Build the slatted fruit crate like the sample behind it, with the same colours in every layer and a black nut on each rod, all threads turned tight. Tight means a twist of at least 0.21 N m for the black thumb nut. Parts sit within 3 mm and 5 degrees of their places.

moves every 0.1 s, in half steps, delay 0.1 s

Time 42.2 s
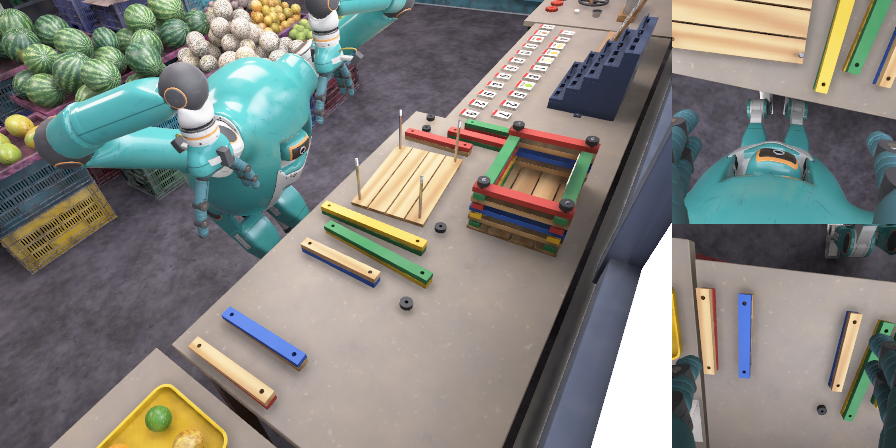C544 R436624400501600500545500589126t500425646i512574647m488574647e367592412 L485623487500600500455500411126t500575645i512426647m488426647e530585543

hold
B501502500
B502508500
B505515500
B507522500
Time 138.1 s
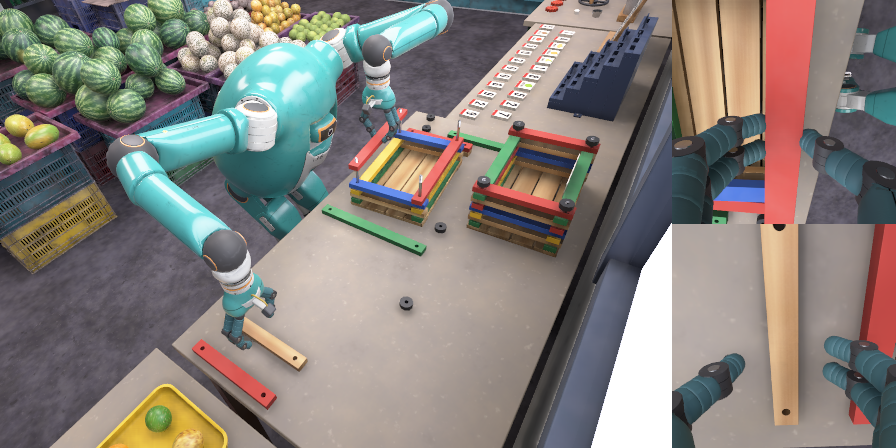C544 R440683370500600500442500418061t500460645i512539646m488539647e388610421 L514659504501600500414500551022t500520645i512480646m488481646e560606563

L498552501
L498554501
L500542500
L500526500
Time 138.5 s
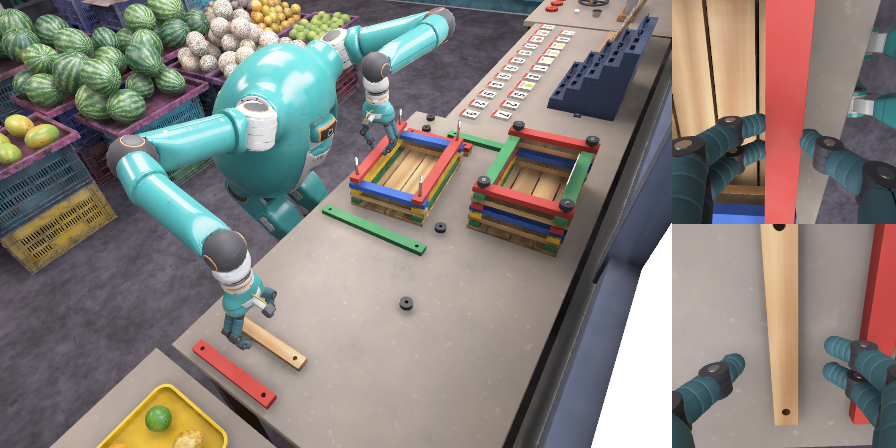C544 R441683370500600500442500418061t500460645i512539646m488539647e388610421 L514671504502600500414502551022t500520645i512480646m488481646e561613561

L500512500
hold
hold
R498524501t500508500i500492500m500492500 Lt500490497i500508498m500508498
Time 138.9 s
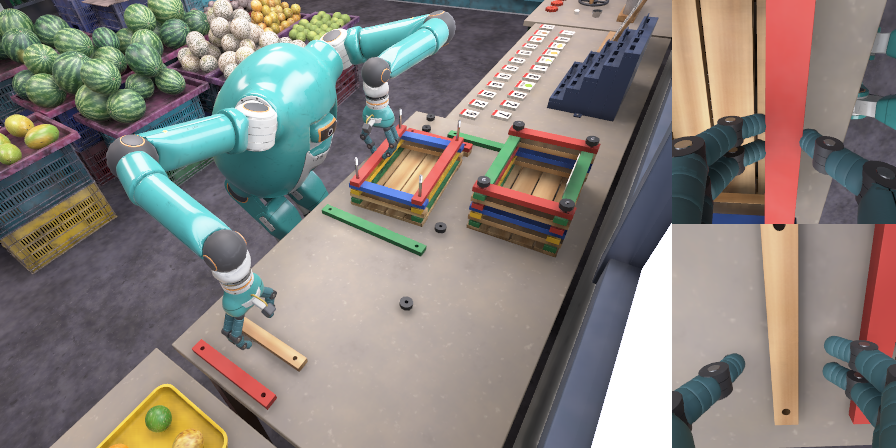C544 R440683370500600500442500418061t500460645i512539646m488539647e388610421 L514673504502600499414502551022t500520645i512480646m488481646e562614561

R498544501500502500500t500512500i500488500m500488500 L500500500t500499500i500501500m500501500
R500542500t500512500i500488500m500488500 L500498500t500501500i500499500m500499500
R500526500500502500500t500512500i500488500m500488500 L500494500t500502500i500497500m500497500
R500512500t500512500i500488500m500488500 L504472502500498500500t500503500i500496500m500496500
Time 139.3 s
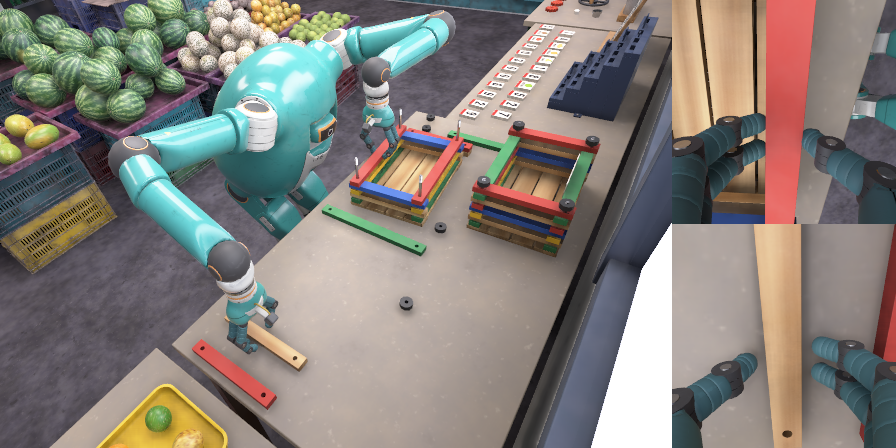C544 R440691370500600500441500419039t500472645i512528647m488528647e390610420 L514673504502600499414502551026t500522645i512479646m488479647e562614561

Rt500503499i500497499m500497499 L510452507500492500500t500508500i500492500m500492500
Rt500513496i500490497m500489497 L526458521500474500500t500516500i500484500m500485500e502470536
Rt500521491i500484494m500483494 L544478534500458500500t500515500m500486500e509478558
Rt500525489i500480493m500480493 L552492541500450500500
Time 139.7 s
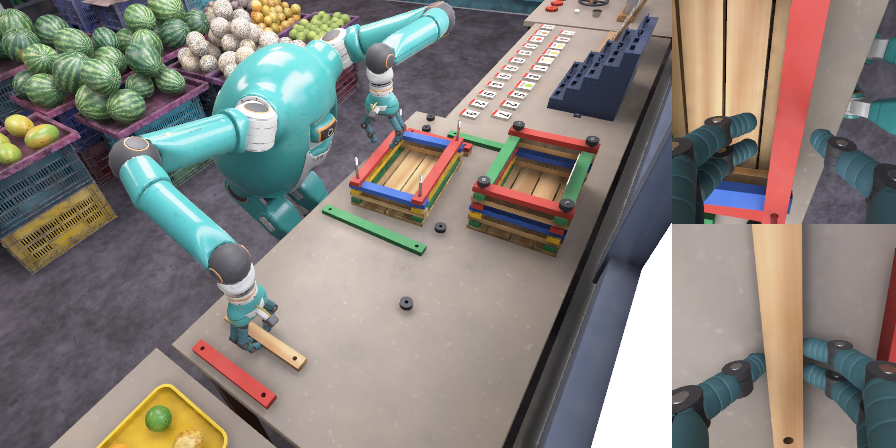C544 R440692370500600500441500419024t500480645i512521646m488520646e390610419 L518665507502600499408502539048t500533646i512468647m488468647e562609565

Rt500525488i500480493m500479492 L553500543500448500500m500495500
R500500500t500524489 L552504541501450502500
Ri500481493m500480493 L552504541501450502500t500501500
Rt500523489m500481493 L553504543500450500500
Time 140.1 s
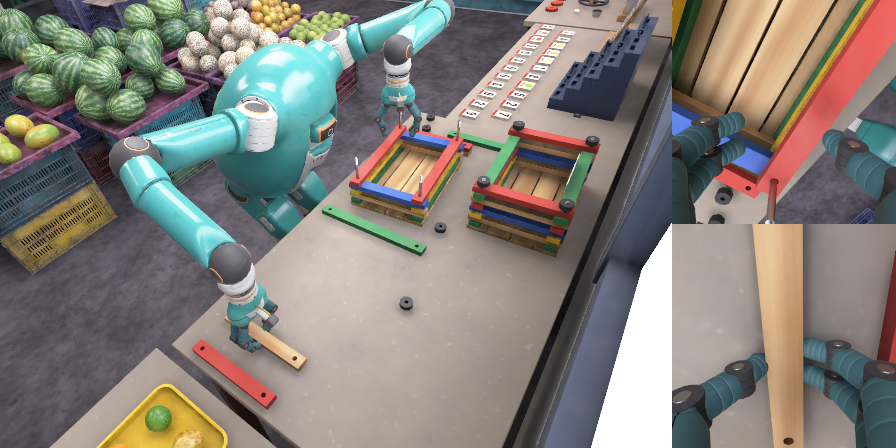C544 R440692370500600500441500419022t500481644i512520646m488520646e390610419 L531665517501600500400501496061t500540645i512462646m488462647e565609584

R500496500 L553504543500450500500
R501478502 L553504540500450500500e496496564
R505458506t500522490i500482493 L553504540500450500500
R522446526 L553506543500450500500
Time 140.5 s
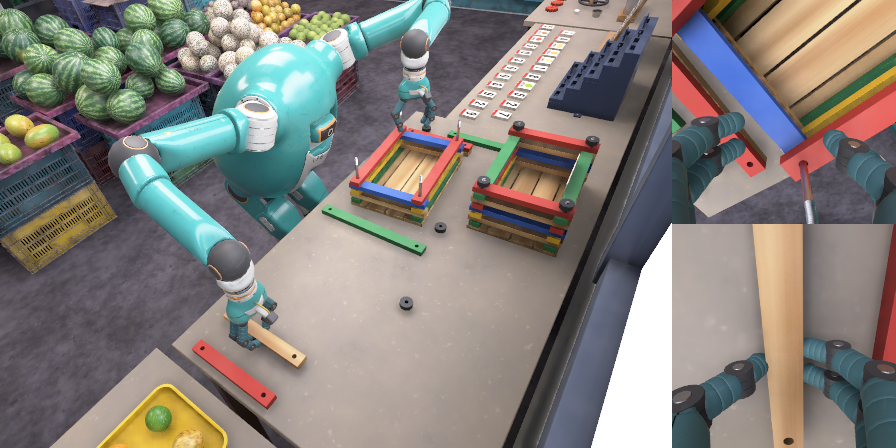C544 R441689370500600500441500419022t500481644i512520646m488520646e389610420 L541665525501600500407501463061t500540645i512462646m488461647e564609595

R542444551500498500500e489502509 L553510543500450500500
R555452569e494504505 L553514543500450500500
R562462578500498500500e503500498 L550518539500450500500
R565468581e511498491 L543534533500458500500
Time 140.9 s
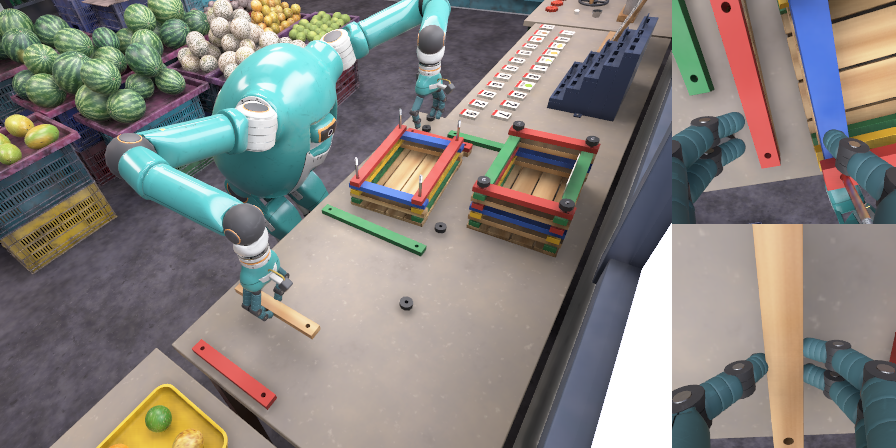C544 R450678382500600499442499419022t500481644i512520646m488520646e387609422 L553668535500600500428500431061t500540645i512462646m488461647e562610608

R567470580502498499500e519500485 L532550526500470500500
R565470578502496499500e524504482 L519548515500484500500
R564468580 L506534505502494499500
R564470580503498500500 L500518500
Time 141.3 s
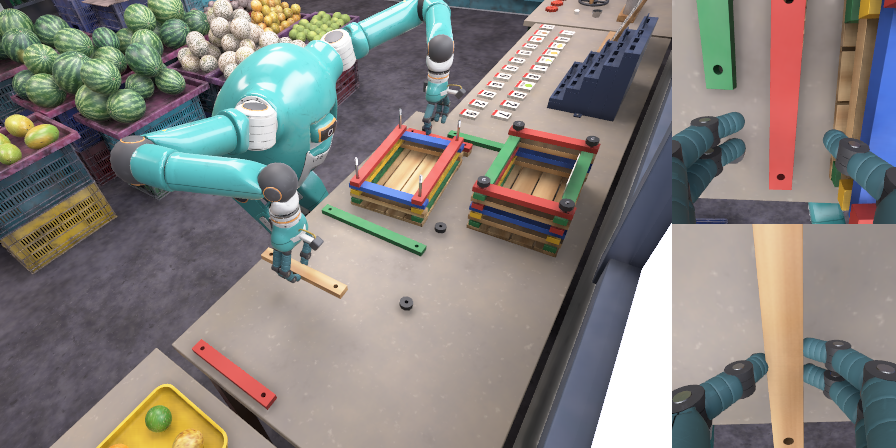C544 R466670402500600499444499417022t500481644i512520646m488520646e393609418 L559678539500600500443500418061t500540645i512462646m488461647e562615614

R565470581503498500500
R565470581500496500500
R564468580
R564468580502498499500
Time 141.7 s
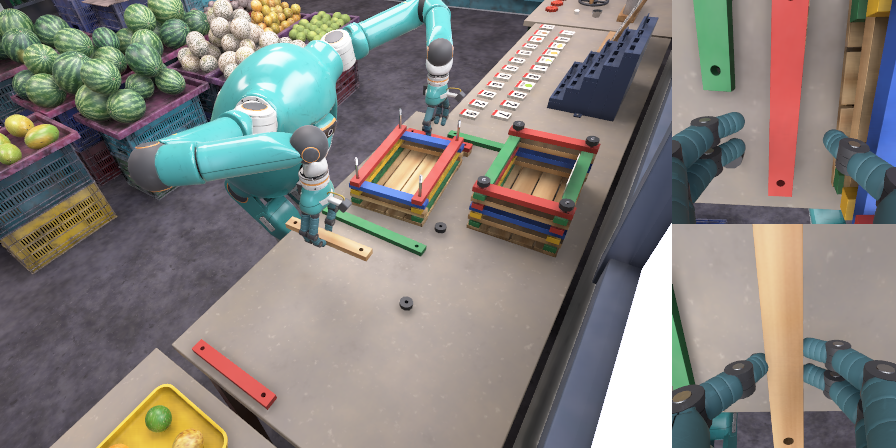C544 R478664418500600499445499416022t500481644i512520646m488520646e402609412 L559679539500600500443500418061t500540645i512462646m488461647e562615614

R565470581502498499500
R565470581
R565470578500498500500e605492485
R564468580
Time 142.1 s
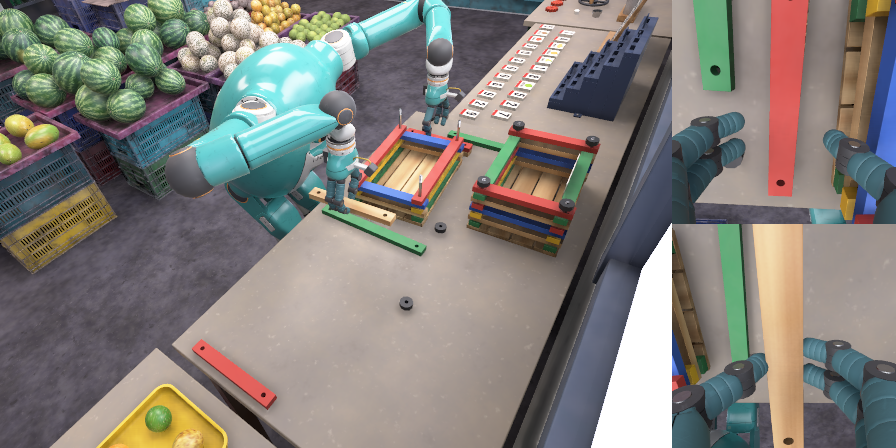C544 R492657435500600499447499415022t500481644i512520646m488520646e422610406 L559679539500600501443501418061t500540645i512462646m488461647e562615613

R564468580502498499500
R559474573502496499500
R552478564
R538484546
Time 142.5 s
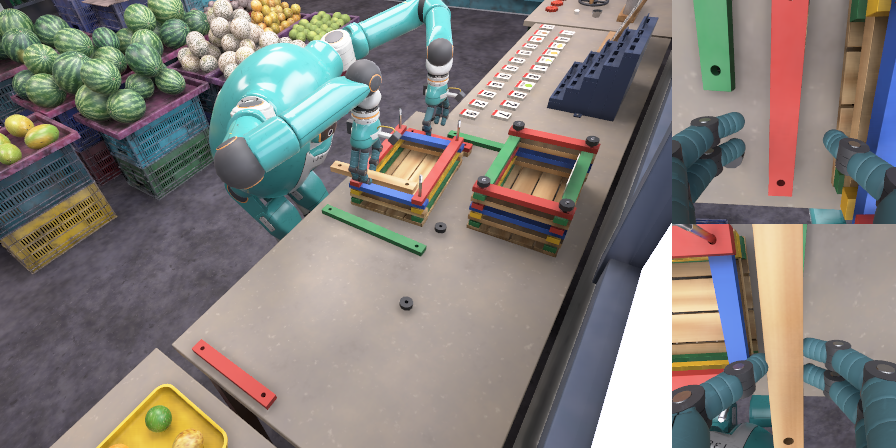C544 R505651452500600500449500414022t500481644i512520646m488520646e446607407 L559679539500600501443501418061t500540645i512462646m488461647e562615613

R523492530e534488512
R511496514
hold
hold
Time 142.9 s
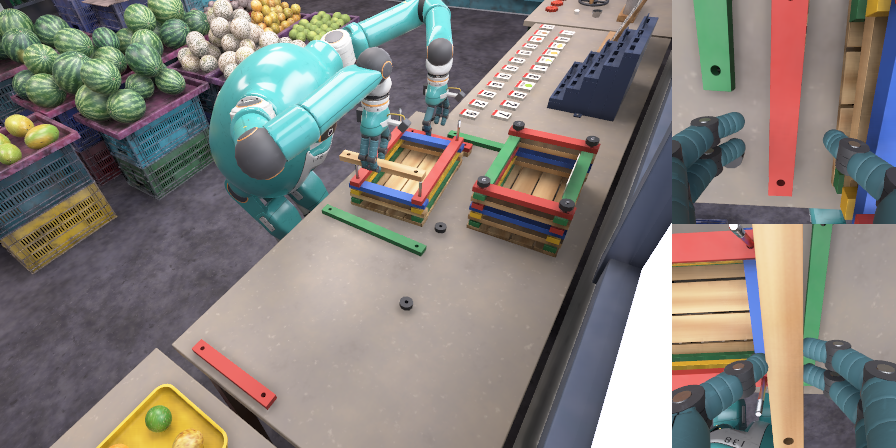C544 R510649458500600500449500414022t500481644i512520646m488520646e455605409 L559679539500600500443500418061t500540645i512462646m488461647e562615613

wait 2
R507502512
R514504525502500499500
R518506529
R518506527502500499500
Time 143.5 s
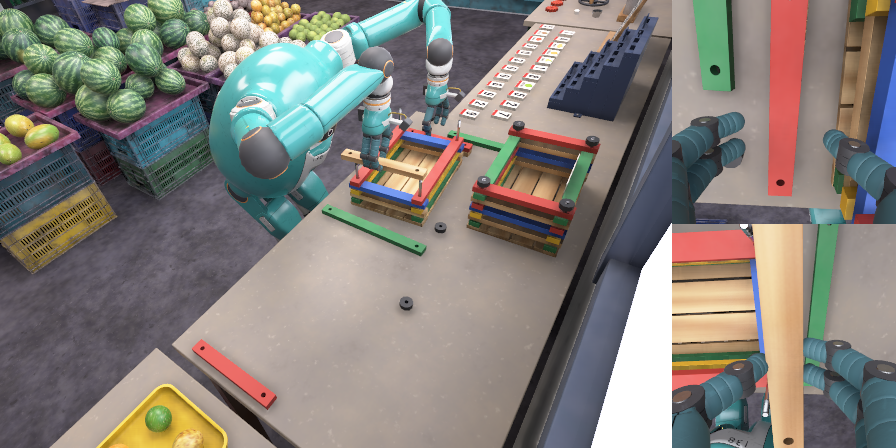C544 R511649460500600500449500414022t500481644i512520646m488520646e458605410 L559679539500600500443500418061t500540645i512462646m488461647e562615614

R512508519
R505510509
R501512504
R501512502
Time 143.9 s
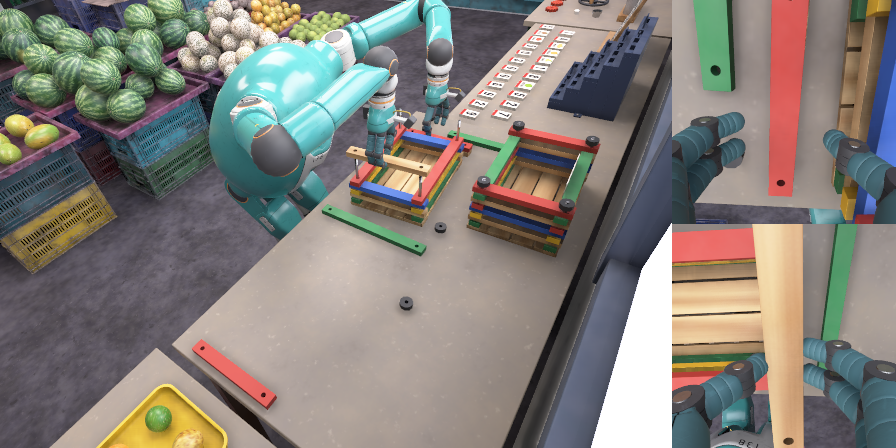C544 R514651465501600501449501414022t500481644i512520646m488520646e462606411 L559679539500600500443500418061t500540645i512462646m488461647e562615614

R500514500
R500518500
R499522498
R499524498
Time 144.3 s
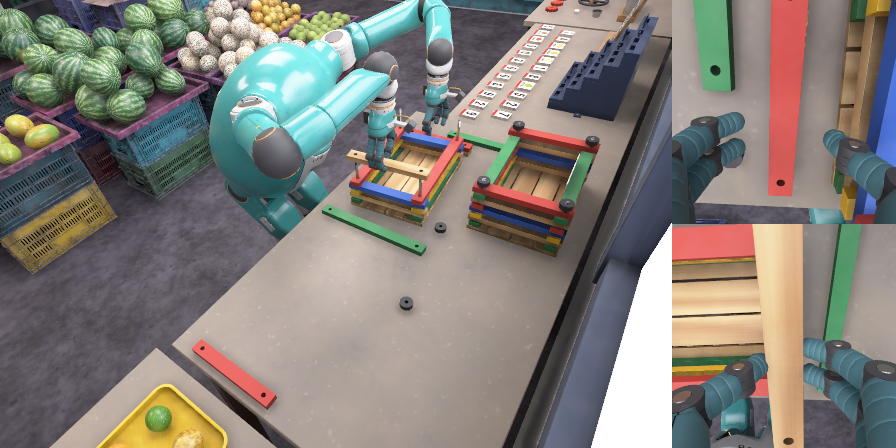C544 R514654465501600501449501414022t500481644i512520646m488520646e463607411 L559679539500600500443500418061t500540645i512462646m488461647e562615614

R499524498
R500520500
R500512500
hold
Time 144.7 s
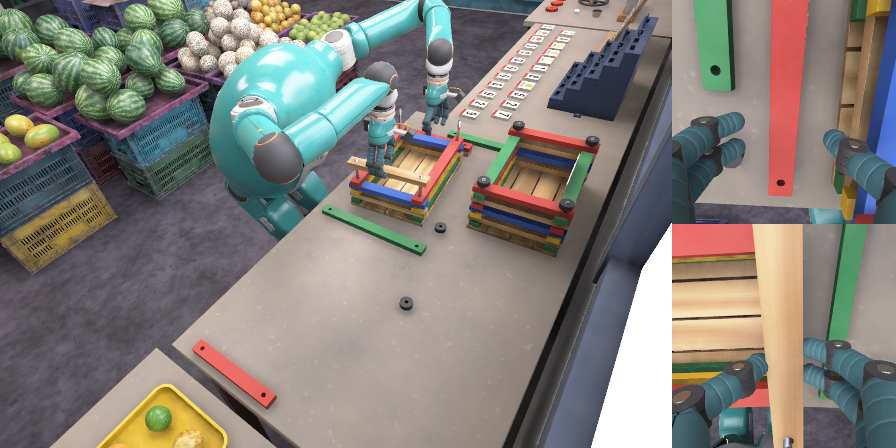C544 R514659465501600501449501414022t500481644i512520646m488520646e463609410 L559679539500600500443500418061t500540645i512462646m488461647e562615614

hold
hold
R500512500497500502500
R501528502495500504500
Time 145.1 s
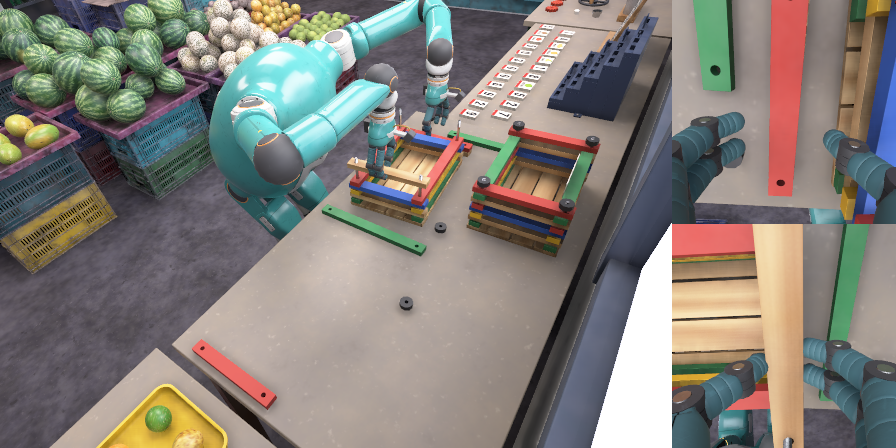C544 R514660465501600501449501414022t500481644i512520646m488520646e463610410 L559679539500600500443500418061t500540645i512462646m488461647e562615614

R500538503495500504500
R498538501e506506501
R500528500e498502497
R500516500e498504497
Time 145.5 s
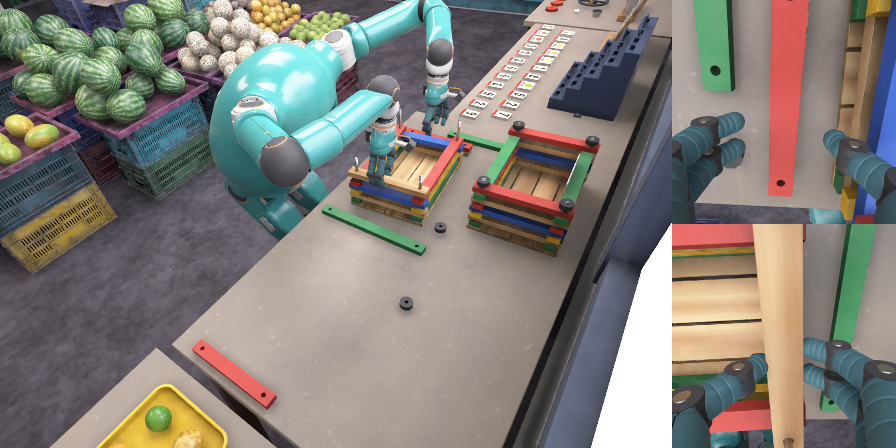C544 R514668465498600498449497414022t500481644i512520646m488520646e465612411 L559679539500600500443500418061t500540645i512462646m488461647e562615614

R500510500e502508499
hold
hold
R500500500t500516494i500486495m500486495 L504524499t500496500i500504500m500504500
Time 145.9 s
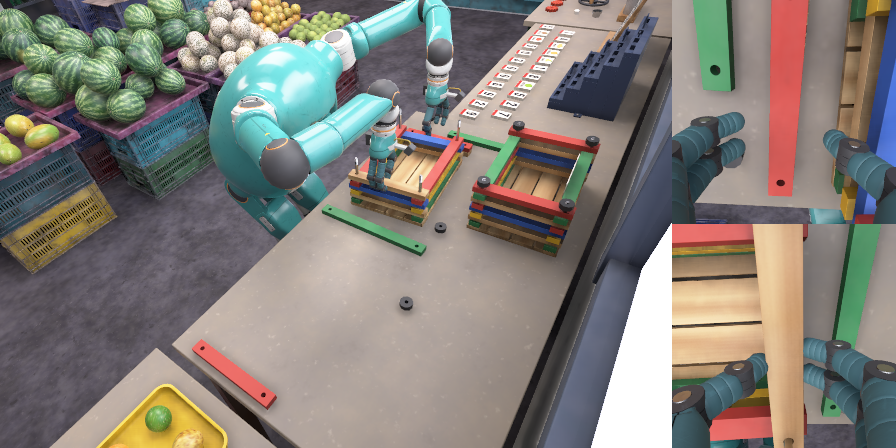C544 R514670465499600498449498414022t500481644i512520646m488520646e465613410 L559679539500600500443500418061t500540645i512462646m488461647e562615613

R500498500t500506499i500495499m500495499 L508548501t500488500i500512500m500512500
Rt500499500i500501500m500501500 L508544501t500488500i500512500m500512500
R500492500t500498500i500502500m500502500 L504526499t500488500i500512500m500512500
R499476498t500497500i500503500m500503500 L502512499t500488500i500512500m500512500
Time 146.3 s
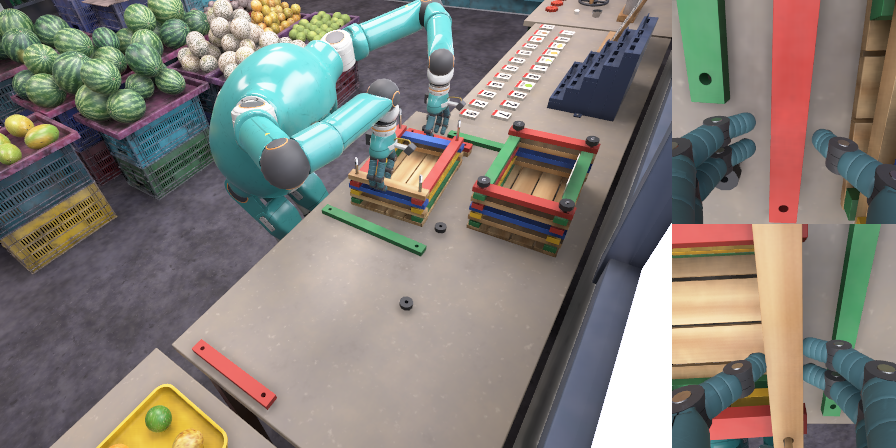C544 R514669465499600498449498414025t500479645i512521646m488521647e465613410 L560686539500600501443501418041t500529646i512472647m488471647e563618613

R497462492t500497500i500504500m500504500 Lt500497499i500502499m500503499
R480464467500504500500t500487500i500512500m500512500 Lt500488496i500508497m500509497
R462476441502508499500t500484500i500515500m500516500 Lt500478491i500517494m500517494
R453496425502510499500 Lt500472488i500522493m500522492
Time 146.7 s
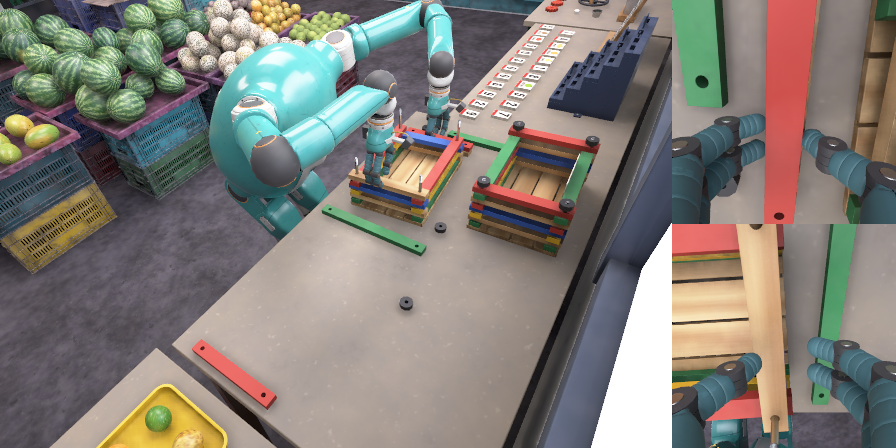C544 R511662460499600498447498415041t500471645i512529646m488529647e461610409 L561687539500600500443500418024t500520644i512479645m488479646e563619613

R454516424502508499500 Lt500475488i500521493m500522492
R466548446500506500500t500497500i500504500 L500500500
R480576470500504500500e461516492
R493580488 Lm500521492
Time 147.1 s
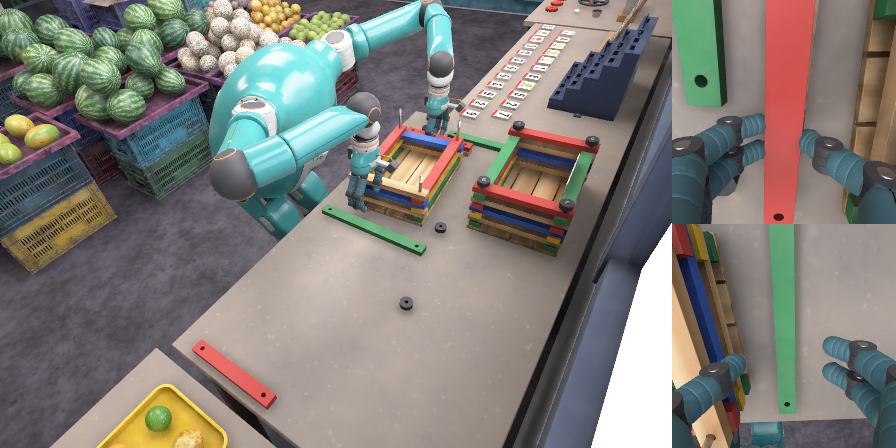C544 R503669446500600499442499419060t500461645i512538646m488539646e442612405 L560687539500600500443500418022t500519644i512480646m488480646e563619613

R498568497 L500498500t500476489
R500550500 L500482500
R500532500502500499500 L507464500
R500514503 L534460499e495480504
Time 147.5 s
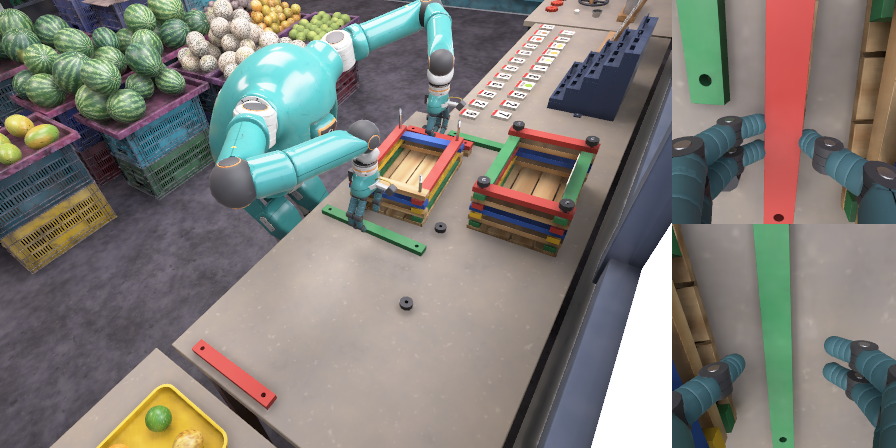C544 R502683445500600500442500419061t500461645i512539646m488539646e441617404 L561684539500600500443500418022t500519644i512480646m488480646e562617613

R498504501500500500500 L564466498e498484497
L584486498
L593504497
L599510497
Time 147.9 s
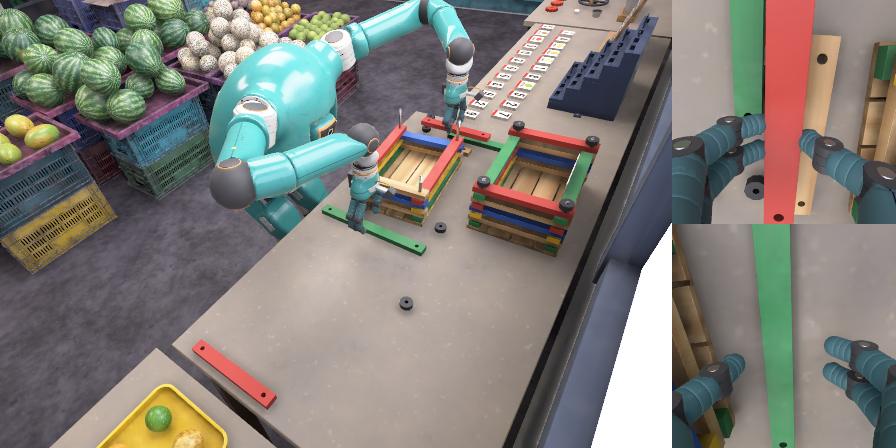C544 R502684446500600500442500419061t500461645i512539646m488539646e441617404 L575680539500600500443500418022t500519644i512480646m488480646e562616613

L600510499
L599512497500502497500
L599510497t500477490m500520493
L599510497e512512453
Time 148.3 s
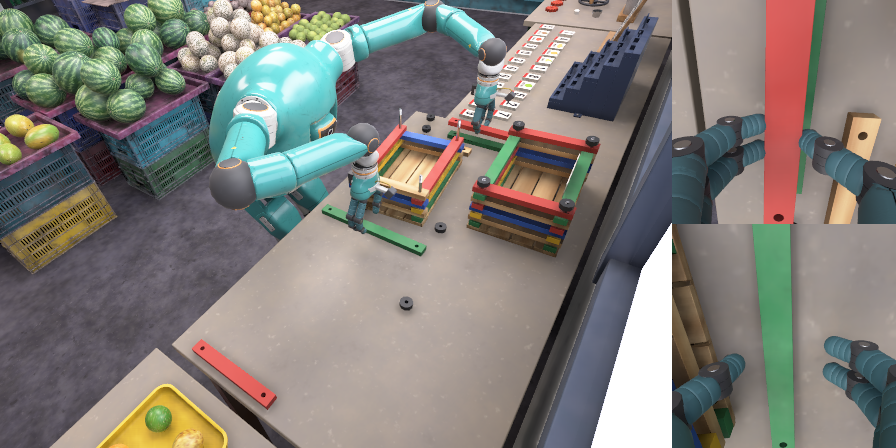C544 R502684446500600500442500419061t500461645i512539646m488539646e441617404 L597682538499600500442500419022t500519644i512480646m488480646e565620607

L596514497e510510447
L579526498e509520450
L557538499
L531538501t500478490i500519493m500519493
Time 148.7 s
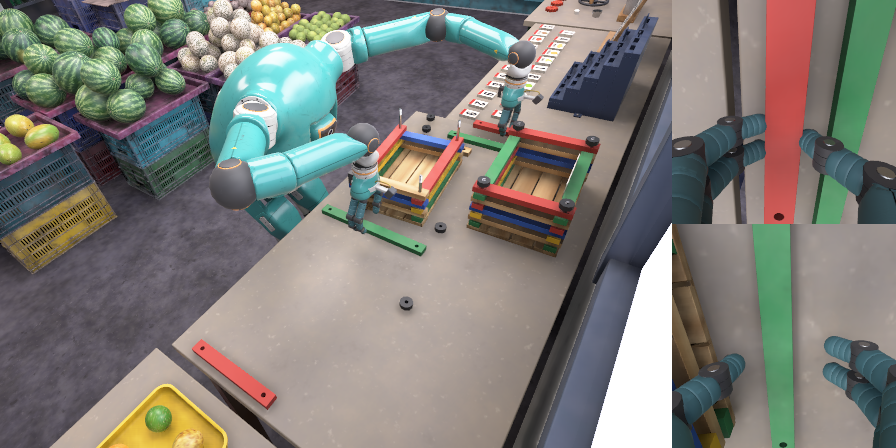C544 R502684445500600500442500419061t500461645i512539646m488539646e441617404 L616686537499600500442499419022t500519644i512480646m488480646e567623595

L510528500
L502514499
hold
hold
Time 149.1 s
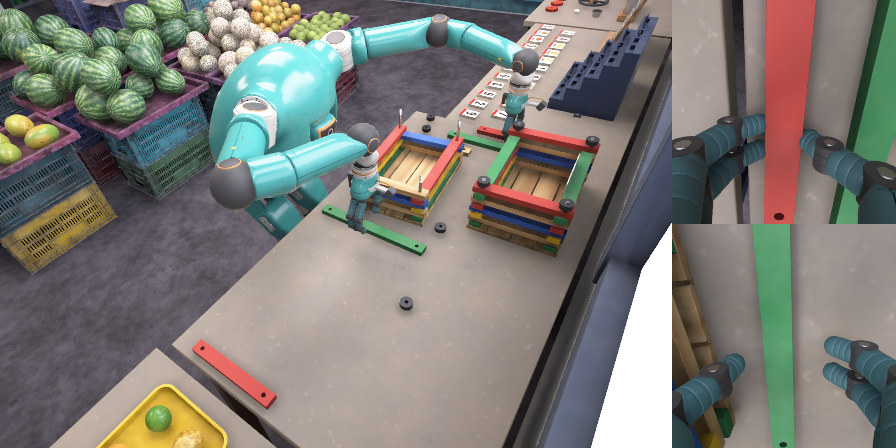C544 R502684446500600500442500419061t500461645i512539646m488539646e441617404 L618691537500600500442500418022t500519644i512480646m488480646e568627592

Lt500483493i500514495m500514495
L500500500t500494498i500505499m500505499
Lt500501500i500499500m500499500
L500494500t500502500i500498500m500498500
L497472500t500503500i500497500m500497500
L487450500t500503500i500496500m500496500
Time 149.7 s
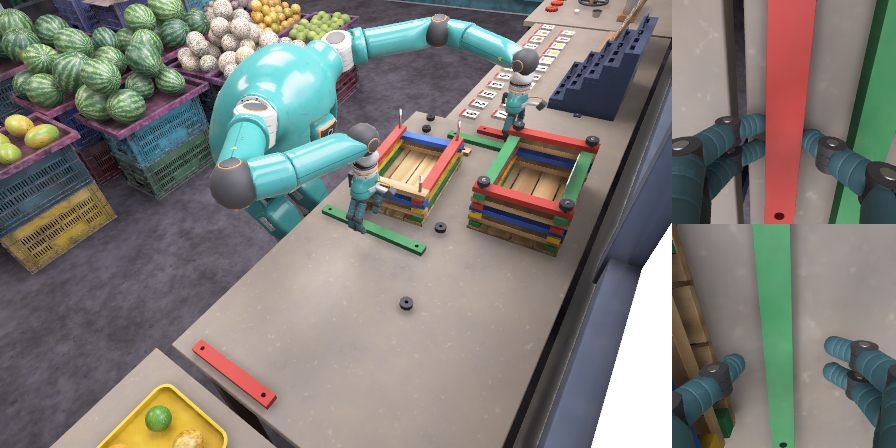C544 R502684446500600500442500419061t500461645i512539646m488539646e441617404 L618690538500600500442500419027t500522645i512478646m488478646e568627593

R500500500 L450450501t500512500i500488500m500488500
L414462503t500516500i500485500m500484500
L395474505i500487500
L390482504t500508500
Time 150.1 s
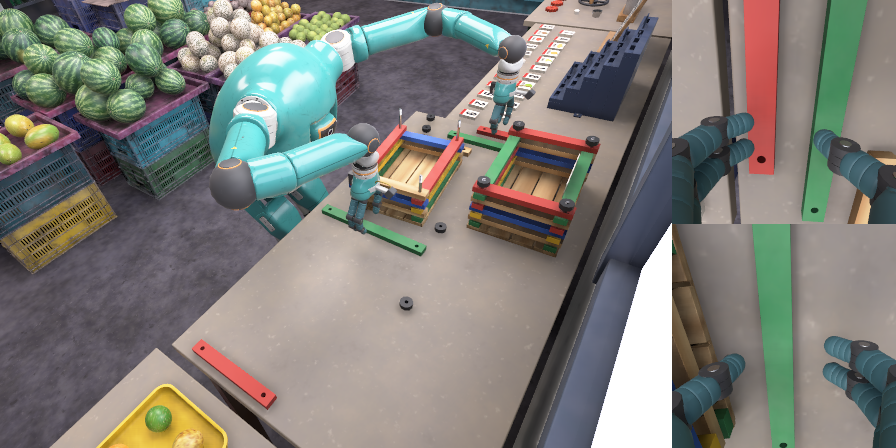C544 R502684446500600500442500419061t500461645i512539646m488539646e441617404 L602680538501600500442501419055t500537645i512465646m488464646e566620604

L387486504500498503500e486480544
L387486504e485478537
L387486504e486478531
L388490502
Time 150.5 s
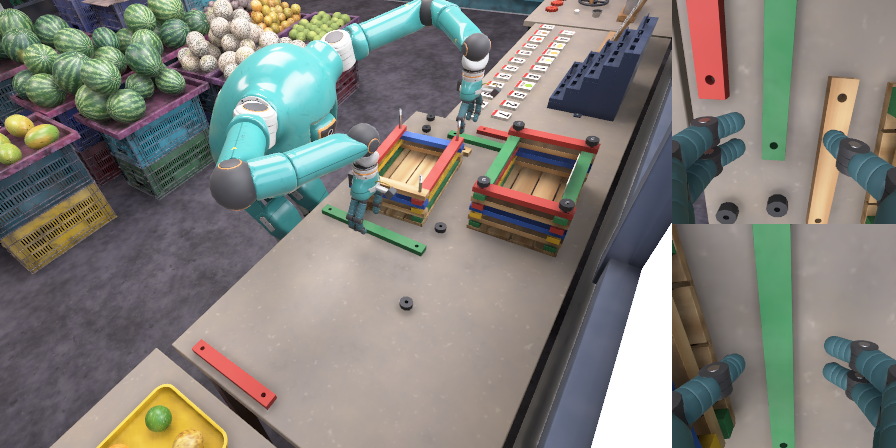C544 R502684446500600500442500419061t500461645i512539646m488539646e441617404 L581677539501600500443501418061t500540645i512462646m488461646e563616611

L401504503
L421520502
L454530503
L483530501
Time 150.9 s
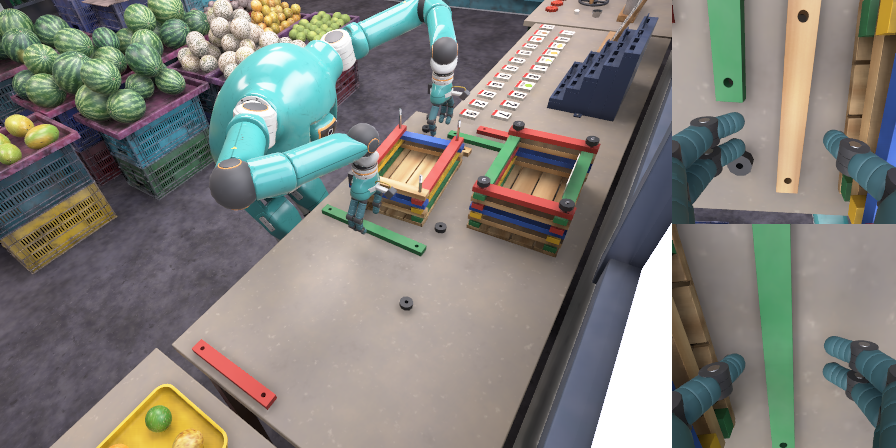C544 R502684446500600500442500419061t500461645i512539646m488539646e441617404 L561679540501600500443501418061t500540645i512462646m488461646e562615614

L497520500
L500506500498500501500
hold
L500500500
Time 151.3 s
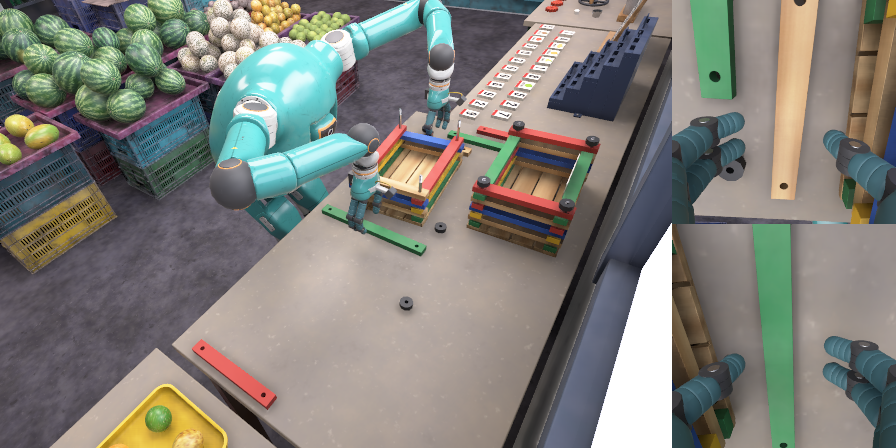C544 R502684446500600500442500419061t500461645i512539646m488539646e441617404 L561682540500600500443500418061t500540645i512462646m488461646e562616614

L500504500t500496500i500504500m500504500
L499526498t500488500i500512500m500512500
L498546497500502500500
L499542498500504500500t500489500i500511500m500512500
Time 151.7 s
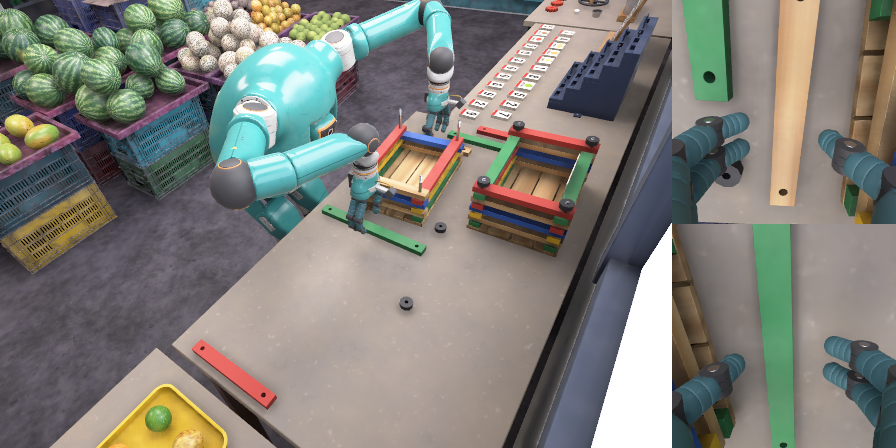C544 R502684446500600500442500419061t500461645i512539646m488539646e441617404 L560686540500600500443500418048t500533645i512468646m488468646e562618614

L498528501t500489500i500511500m500512500
L497514500t500495500i500504500m500504500
Lt500493498i500505499m500505499
Lt500484494i500513496m500513496
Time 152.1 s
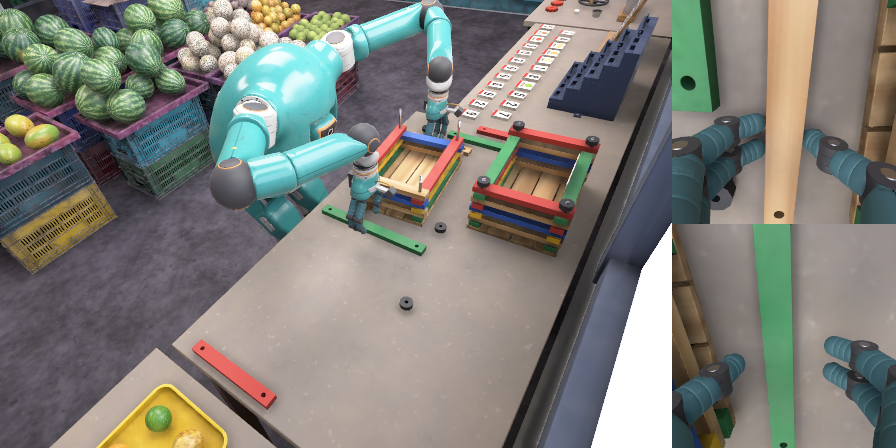C544 R502684446500600500442500419061t500461645i512539646m488539646e441617404 L560691539500600500441500419028t500523645i512478646m488478646e563621613

Lt500475489i500520493m500521493
Lt500475488i500520492m500521492
Li500520492m500521492
hold
Lt500476489
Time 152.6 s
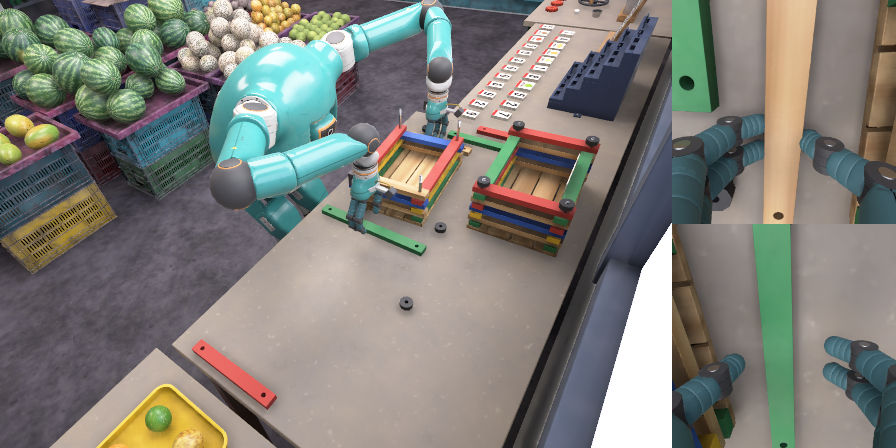C544 R502684446500600500442500419061t500461645i512539646m488539646e441617404 L560692539500600500441500419022t500519644i512480645m488480646e563621613

hold
L500496500
L502482499
L502464499e495478504
L502438499e492468503
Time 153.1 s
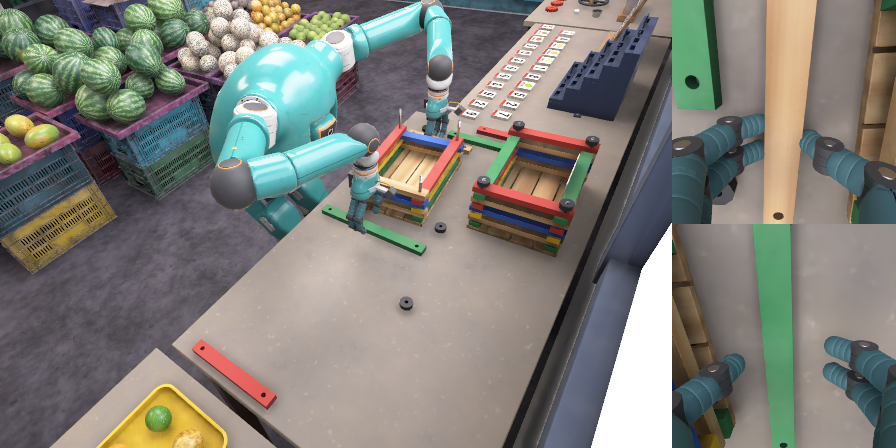C544 R502684446500600500442500419061t500461645i512539646m488539646e441617404 L560689539500600500441500419022t500519644i512480645m488480646e563620613

L499416498e491464505
L494408492500498500500e492462496
L491406485500496500500
L489408479500494500500
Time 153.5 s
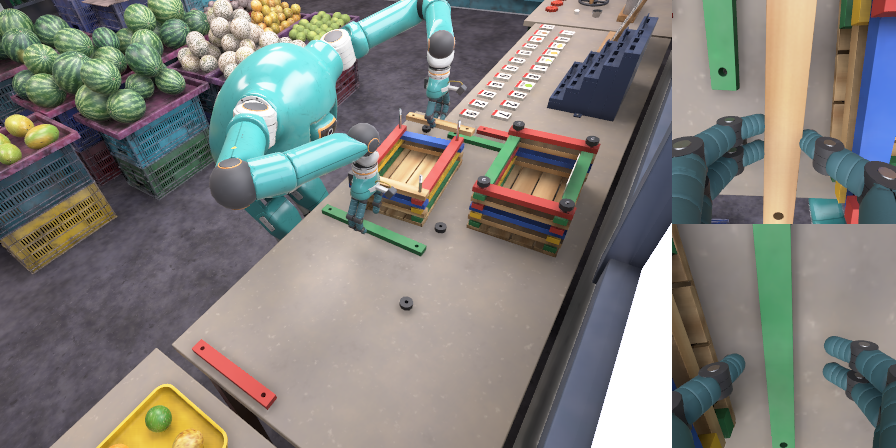C544 R502684446500600500442500419061t500461645i512539646m488539646e441617404 L559671538500600500442500418022t500519644i512480645m488480646e561612614

L483412475500494500500
L481424472501494502500
L482440473501494502500
L485462477500494500500e498476474
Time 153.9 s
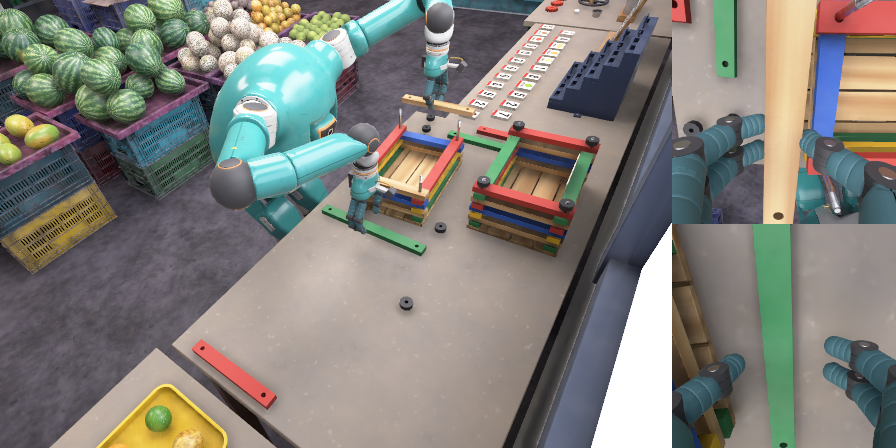C544 R502684446500600500442500419061t500461645i512539646m488539646e441617404 L555653533500600500446500416022t500519644i512480645m488480646e561605608

L485480481
L491494489500498500500
L498500497
hold
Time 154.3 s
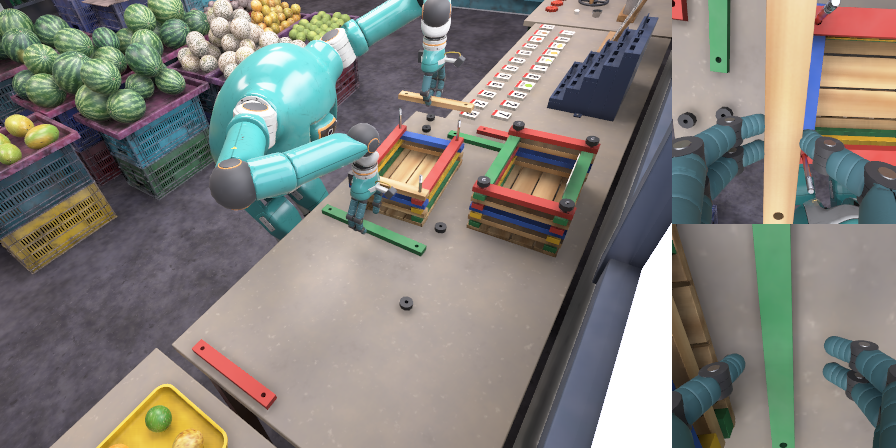C544 R502684446500600500442500419061t500461645i512539646m488539646e441617404 L553649530500600500448500415022t500519644i512480645m488480646e561602603

hold
hold
L491502489500498500500
L482502476
L478504471499498498500
